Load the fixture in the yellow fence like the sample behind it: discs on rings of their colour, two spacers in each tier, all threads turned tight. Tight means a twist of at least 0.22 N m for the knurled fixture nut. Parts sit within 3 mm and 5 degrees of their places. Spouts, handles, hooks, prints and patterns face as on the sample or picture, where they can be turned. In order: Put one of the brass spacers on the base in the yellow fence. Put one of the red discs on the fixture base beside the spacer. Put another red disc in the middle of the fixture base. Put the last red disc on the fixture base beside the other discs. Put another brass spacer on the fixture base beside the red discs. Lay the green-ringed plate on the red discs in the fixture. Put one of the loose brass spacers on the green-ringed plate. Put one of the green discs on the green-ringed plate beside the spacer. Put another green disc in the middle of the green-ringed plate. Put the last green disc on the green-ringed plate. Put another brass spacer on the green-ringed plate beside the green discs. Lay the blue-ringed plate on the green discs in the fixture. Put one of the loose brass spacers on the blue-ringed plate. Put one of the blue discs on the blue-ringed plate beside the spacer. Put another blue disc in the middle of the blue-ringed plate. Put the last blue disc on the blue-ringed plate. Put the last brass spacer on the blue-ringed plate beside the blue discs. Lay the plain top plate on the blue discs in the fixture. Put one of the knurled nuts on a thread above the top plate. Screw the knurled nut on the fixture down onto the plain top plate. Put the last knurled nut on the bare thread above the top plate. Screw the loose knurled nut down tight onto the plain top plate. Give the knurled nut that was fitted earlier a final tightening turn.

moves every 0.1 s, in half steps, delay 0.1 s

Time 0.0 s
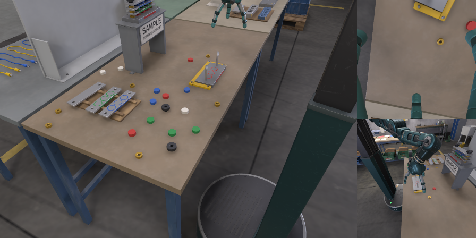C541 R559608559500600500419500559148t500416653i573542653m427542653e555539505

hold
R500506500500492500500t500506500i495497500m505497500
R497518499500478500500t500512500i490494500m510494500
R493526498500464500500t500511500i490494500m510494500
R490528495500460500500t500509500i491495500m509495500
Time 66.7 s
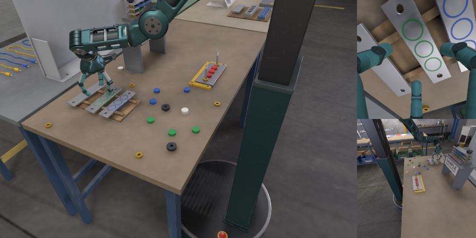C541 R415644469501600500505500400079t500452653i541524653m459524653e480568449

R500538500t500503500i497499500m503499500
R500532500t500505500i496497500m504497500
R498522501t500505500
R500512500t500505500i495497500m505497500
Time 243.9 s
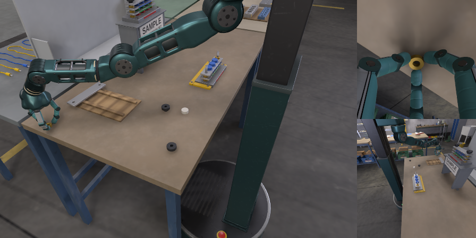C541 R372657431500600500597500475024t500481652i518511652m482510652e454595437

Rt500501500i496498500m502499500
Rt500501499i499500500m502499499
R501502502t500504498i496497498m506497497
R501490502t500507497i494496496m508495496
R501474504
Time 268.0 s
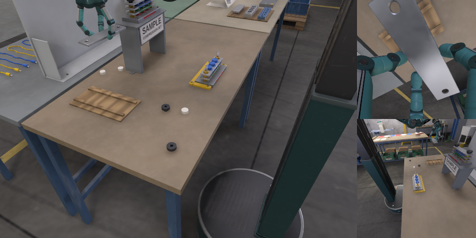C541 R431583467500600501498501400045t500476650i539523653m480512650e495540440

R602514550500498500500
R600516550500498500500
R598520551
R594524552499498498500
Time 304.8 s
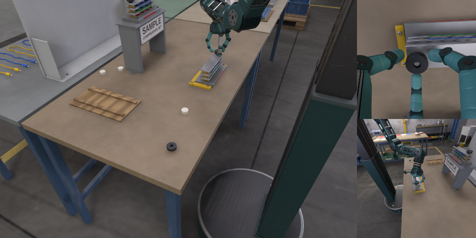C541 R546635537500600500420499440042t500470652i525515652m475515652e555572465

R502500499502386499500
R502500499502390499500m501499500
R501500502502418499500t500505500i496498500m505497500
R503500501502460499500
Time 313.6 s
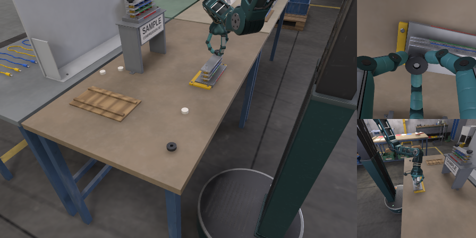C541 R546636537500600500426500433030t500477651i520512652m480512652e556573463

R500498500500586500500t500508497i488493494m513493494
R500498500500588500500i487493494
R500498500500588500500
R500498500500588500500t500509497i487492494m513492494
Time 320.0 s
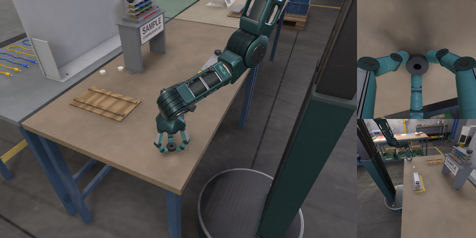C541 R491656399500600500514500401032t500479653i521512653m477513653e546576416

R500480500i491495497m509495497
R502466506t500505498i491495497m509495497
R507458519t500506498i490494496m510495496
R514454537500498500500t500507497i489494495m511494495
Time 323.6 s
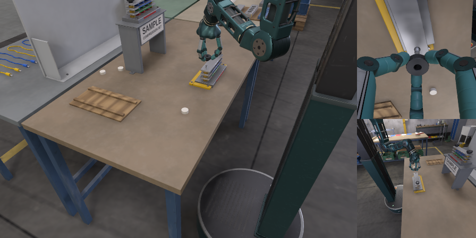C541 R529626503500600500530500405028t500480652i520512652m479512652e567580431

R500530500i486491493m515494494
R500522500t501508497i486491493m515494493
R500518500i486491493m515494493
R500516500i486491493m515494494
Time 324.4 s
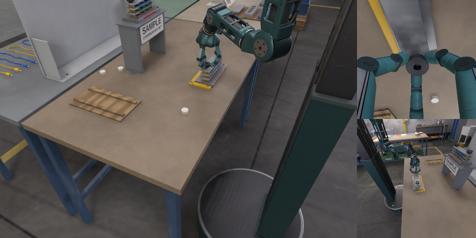C541 R529634503500600500530500405028t500479652i520511652m479512652e568580430

R500500500500586500500i486491493m515495494
R500500500500606500500i486491493m515495494
R498500501500612500500i486491493m515495494
R498500501500614500500i487491493m515495494
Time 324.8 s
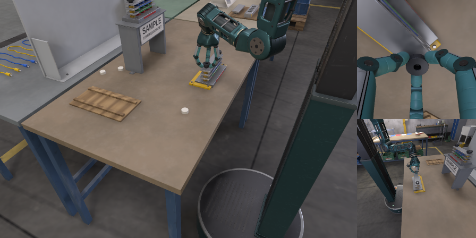C541 R529634503500600500470500405028t500479652i520511652m480512652e565580433

R498500501502614499500i487491494m515495494
R496500501502612499500i487491494m515495494
R496500501500602500500i487491494m514495494
R497500503500564500500t501509496i487491493m514495494
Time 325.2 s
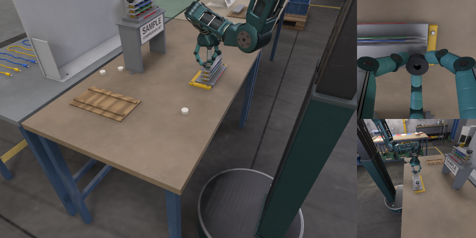C541 R529634503500600501411501455028t500479652i520512652m480512652e557579443

R497500503498526501500t501509496i486490493m514495494
Rt501509496i487491493m514495494
Rt501509496i487490493m514496494
Rt501506497i490493495m510497496
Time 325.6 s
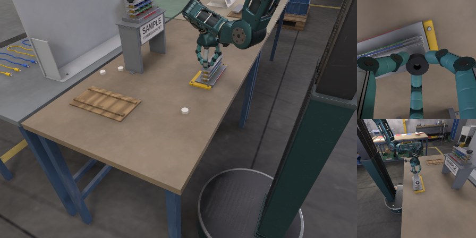C541 R529634503501600500404501474028t500479652i520512652m480512652e553578447

R498498501501496502500t500502499i497498499m503499499
R497498499501486502500t500499500i501500500m499500500
R497498499501448502500t500499500i501501500m499501500
R497498499498410501500t500498500i501501500m499501500
R499500498500388500500t500498500i502501500m498501500
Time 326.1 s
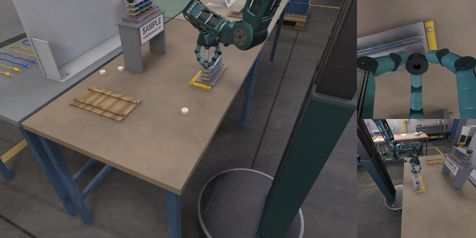C541 R529634503500600500408500460032t500477652i522512652m479512652e555578445

R500500500500386500500m498501500
R502500499500386500500t500495500i503502500m497502500
R500500500501388502500
R500500500501390502500t500497500
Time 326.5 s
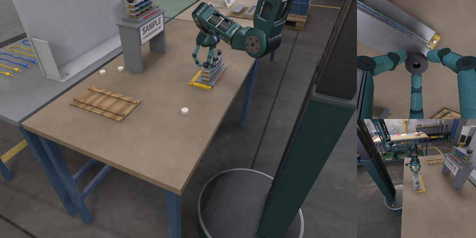C541 R529634503501600499465499406037t500474653i523514652m477513652e563580435

R500500500503398501500t500503500i498499500m502499500
R501500502503432501500t500505500i496498500m504498500
R503500501502474499500t500505500
R502500499500530500500t500504500i496498500m504498500
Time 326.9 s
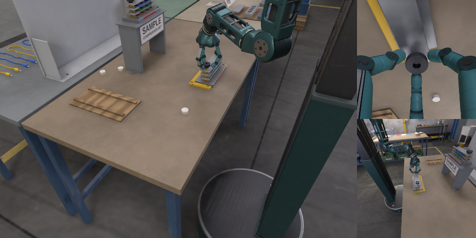C541 R529634503500600500531500405037t500474653i523513652m477513652e568580429

R499500498500576500500t500505498i494497498m506497498
R500500500500602500500t500510496i489493495m511493495
R500500500500612500500t500512495i486492493m513492493
R500500500500616500500t500510495i488493494m511493494
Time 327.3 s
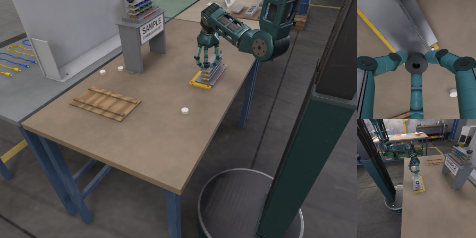C541 R529634503500600500491500400029t500477652i520511652m480511652e566580432

R500498500500616500500t500509496i489494495m511494495
R500498500500616500500m510494495
R500498500500614500500i490494496m510494496
R500498500499584498500t500504499i495497498m504497498
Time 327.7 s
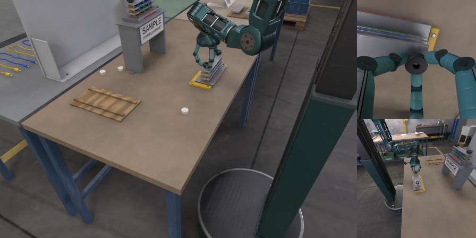C541 R529634503499600500421500439028t500477652i519511652m481511651e558579441

R500498500499538498500t500499500i500500499m499500500
R500498500498478501500i501500500
R500500500498426501500t500498500i501501500m499501500
R502500499500394500500t500498500i501501500m498501500
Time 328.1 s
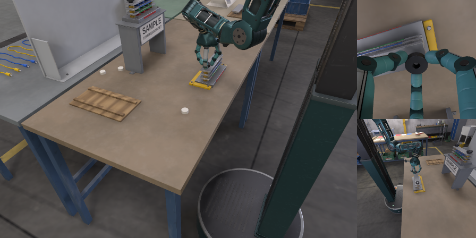C541 R529634503500600500406500465031t500476652i521512652m480512652e554578446

R502500499500386500500t500500499i500500499m499500500
R502500499500384500500t500498500i502501500m498501500
R500500500501386502500t500498500m498501500
R500500500503388501500
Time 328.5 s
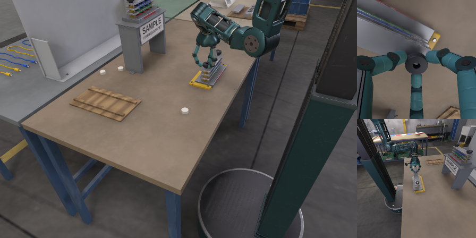C541 R529634503500600499457499410034t500474652i522512652m478513652e562580436

R500500500503392501500t500498500i502501500m498501500
R502500499503416501500t500504501i497498501m503498501
R503498501502456499500
R500500500500508500500t500504500
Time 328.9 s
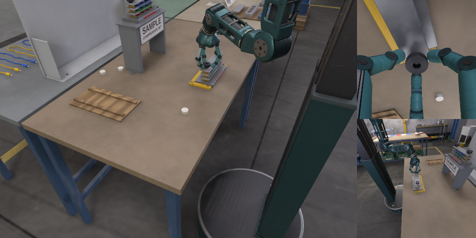C541 R529634503500600500528500404038t500473652i523513652m477514652e568580429

R500500500498560501500t500503499i496498499m504498499
R500502500498594501500t500506497i492496496m508496496
R500500500500610500500t500506498i493496497m506496497
R500500500502614499500t500506498i493496497m507496497
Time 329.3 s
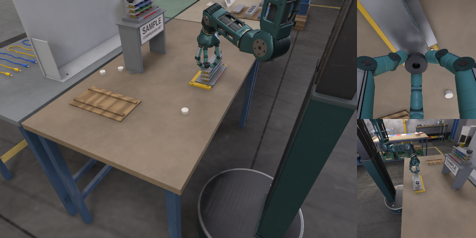C541 R529634503500600499498499400030t500476652i520511653m480512652e566580431

R500500500502614499500t500508497i492495496m508495496
R498498501499614498500t500509497i490494496m510494496
R500498500498616501500
R501498502500600500500t500505499i494497498m506497498
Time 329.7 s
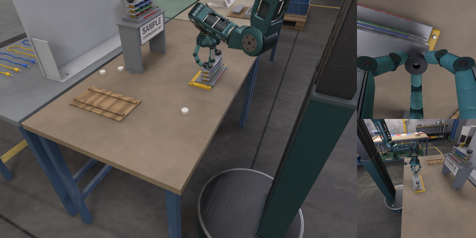C541 R529634503500600501426500432029t500477652i519511652m480511652e559579440

R500498500499558498500t500501500i499499500m501500500
R500500500499520498500t500499500i501500500m499500500
R500500500t500498499i501501499m498501499
Rt500498499i502501499m498501499
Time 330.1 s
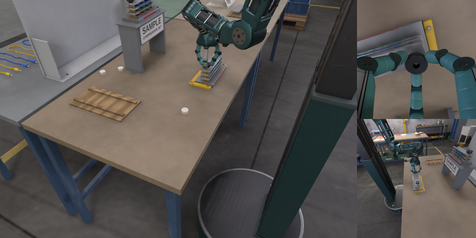C541 R529634503501600501404501473031t500476653i520512653m480512653e554578447

Rt500497500m498501500
Rt500494500i505503500m495503500
hold
Rm496502500
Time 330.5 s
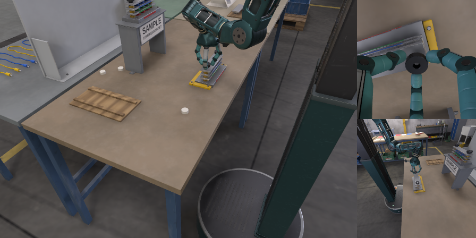C541 R529634503501600500404501473037t500472652i523513652m477513652e553578447

R500500500500484500500i502501500
R500500500498442501500
R500500500498404501500
R502500499500388500500
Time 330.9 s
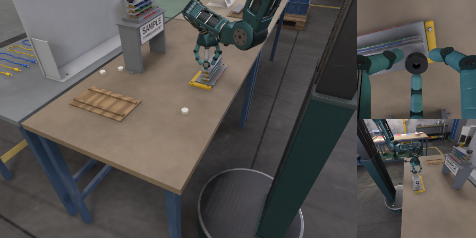C541 R529634503500600500410500457045t500469652i526515652m473515652e555578445

R501500497503386501500
R501500497501384502500t500504499i494497498m506497498
R502498499501386502500t500499500i499500500m500500501
R501498502502390499500t500505499i494496498m506496498
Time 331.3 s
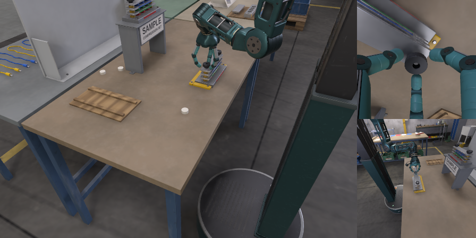C541 R529634503500600499469499405044t500470652i526515652m474515652e564580435

R501500502503404501500t500501501i500500501m500500501
R501500502503440501500t500503501i498499501m503498501
R503500501500484500500t500503501i498499501m502499501
R500500500500540500500t500505500m503498500
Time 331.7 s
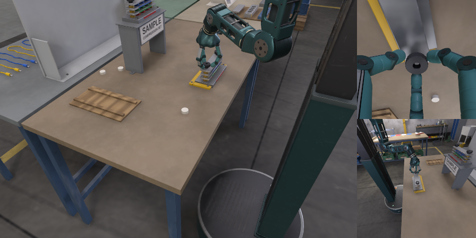C541 R529634503500600500532500405037t500472652i523513652m477513652e568580429

R499500498500582500500t500504498i495497498m505497498
R498500501500606500500t500511495i486492493m515492493
R500500500500612500500t500515493i481489490m519489490
R499500503500616500500t500515494m519489490
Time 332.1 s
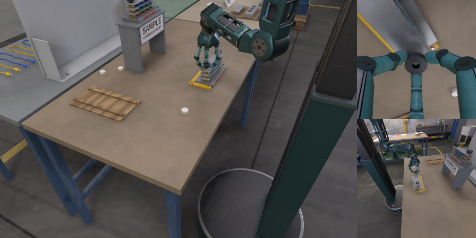C541 R529634503500600500487500401029t500476652i519511651m480511652e566580432

R499498503500616500500t500515494i482490491m519489490
R501498502500616500500i483490491
R501498502500612500500t500512495i486492493m515491492
R501498502499574498500t500504499i495497498m506497498
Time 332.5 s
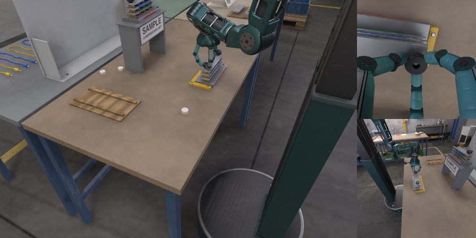C541 R529634503499600500418500442027t500477651i518511651m481511651e557579442

R501500502499528498500t500499500i501500500m499500500
R500500500498466501500t500499500
R500500500498418501500t500498500i501500500m498501500
R502500499498390501500t500498500i501501500m498501500
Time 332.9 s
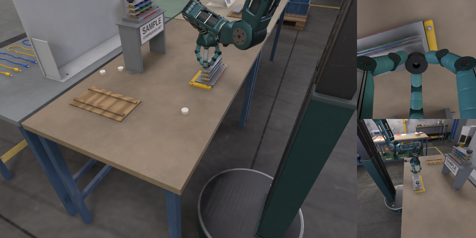C541 R529634503500600500407500463031t500476652i520512651m480512652e554578446

R502500499500384500500t500499499i500500499
R500500500501384502500i501500499
R500500500501386502500t500499500i501501500m499501500
R500500500501390502500
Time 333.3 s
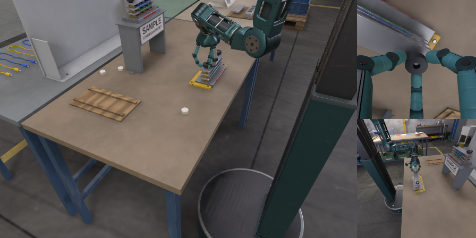C541 R529634503500600499461499408034t500474651i521512651m478513652e563580436

R502500499503394501500t500498501i502501501
R501500502503422501500t500503501i498499502m503498501
Ri498499501
R500500500500520500500t500504500i497498500
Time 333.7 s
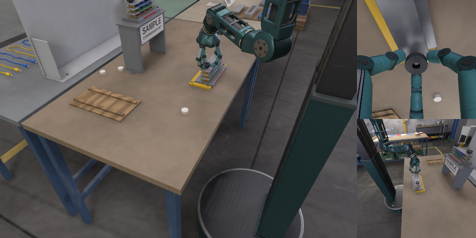C541 R529634503500600500530500405036t500473652i523513652m478513652e568580429

R499500498500568500500t500503499i496498498m504498498
R500500500500598500500t500506497i492495496m509495495
R500500500500610500500t500505498i494496497m506496497
R500500500499614498500t500506498i492495497m508496497
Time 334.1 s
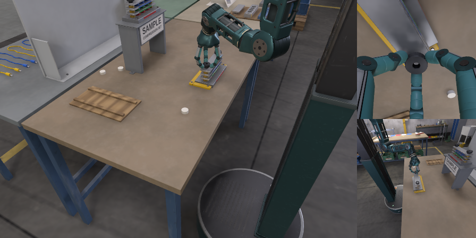C541 R529634503500600500494500400030t500476652i520512652m480511652e566580432

R500498500499616498500t500509496i489493495m511493494
R500498500500616500500t500511495i487492493m514492493
R500498500500616500500i487492494
R500498500500592500500t500505498i494496497m507496497
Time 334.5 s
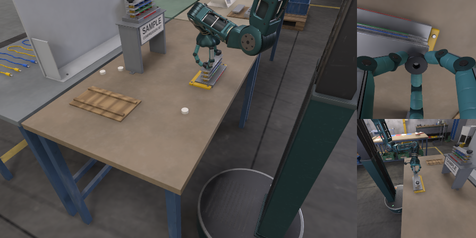C541 R529635503500600500424500436028t500477652i519511652m481511652e558579441

R500498500499550498500t500499500i500500501m500500501
Ri501500500m499501500
Rt500498500i501501500m498501500
Rt500498500i502501499m498501499
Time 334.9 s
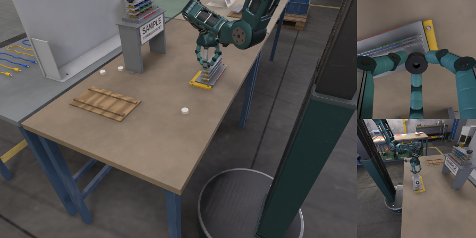C541 R529634503501600500404501473031t500476652i521512652m480512653e553578447

Rt500497500i502501500m498501500
Rt500495500i505503500m495503500
hold
Rt500497500
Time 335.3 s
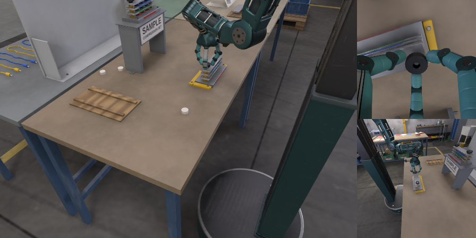C541 R529634503501600500404501473037t500472652i523513652m477513652e553578447

R500500500501476502500
R500500500501434502500i501501500
R502500499500400500500
R502500499500386500500
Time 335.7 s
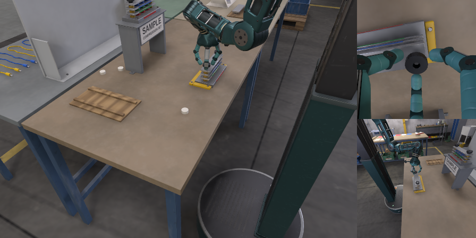C541 R529634503500600500411500454045t500469652i526515652m474515652e556578444

R502500499500384500500i499499500m501499500
R500500500502384499500t500505499i493496498m507496498
R500500500502388499500t500501500i499499500m502499500
R502500499501392502500t500506499i493496498m508496498
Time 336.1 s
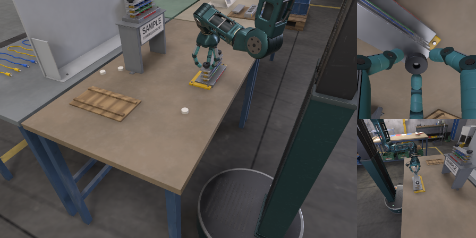C541 R529635503500600499473499404042t500470652i525515652m475514652e564580434

R503498501501410502500t500501501i500500501m501500501
R501498502503448501500t500503501i498499501m502499501
R500500500502496499500t500502501i499499501m498501501
R500502500500550500500t500504501i497498501
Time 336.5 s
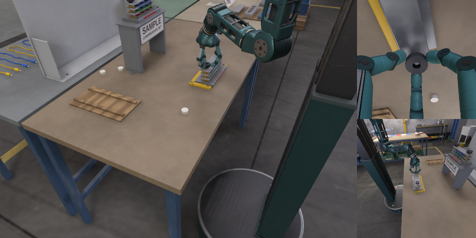C541 R529634503500600500532500405035t500474652i522513652m478512652e568580429

R500502500498588501500t500506498i492496497m509495497
R500500500500606500500t500513494i485491492m517490492
R498500501500612500500t500515493i482490490m520488490
R498498501500616500500t500512495i486492493m516491493
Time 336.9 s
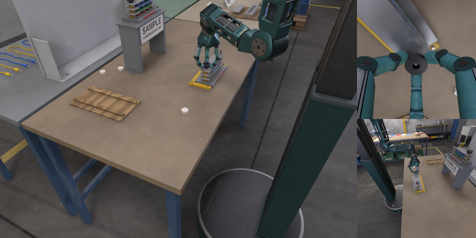C541 R529635503500600500483500401029t500477652i519511651m480511652e565580433

R498498501500616500500t500510496i487493494m514492494
R498498501499616498500i488493494
R500498500499606498500t500507497i492495496m509495496
R501498502499566498500t500502499i497498499m503498499
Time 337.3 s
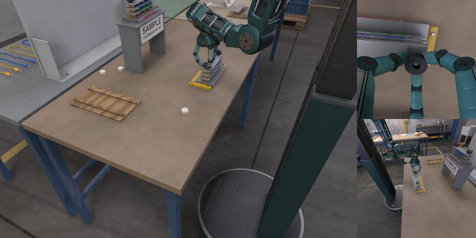C541 R529635503500600500416500446028t500477652i519511651m481511652e557579443

R501498502500516500500t500499500i501500500m499500500
R500498500500456500500t500499500m499501500
R500500500500410500500t500498500i501500500m498501500
R502500499500388500500t500498500i501501500m498501500
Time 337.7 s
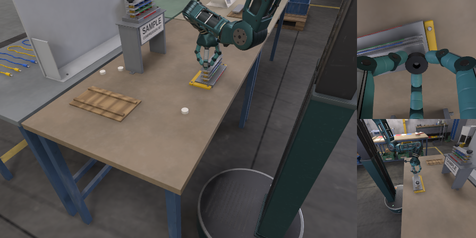C541 R529635503500600500408500461032t500476652i521512652m479512652e555578445

R502500499500384500500t500498500m498501500
R500500500500384500500t500498500i502501499m498501500
R500500500500386500500t500498500i502501500m498501500
R500500500501390502500t500498500i502501500m498501500
